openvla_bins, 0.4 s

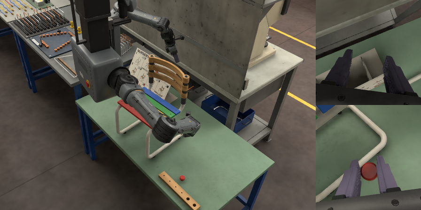R 142 146 1966, -18 9 98, 98 -10 19, 30. L 131 -329 2306, 34 68 65, 14 65 -75, 55. Base. Camera 1593, 3 -75 -66

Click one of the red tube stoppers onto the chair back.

152 64 81 124 142 143 0 128 128 128 128 128 128 148 128 128 128
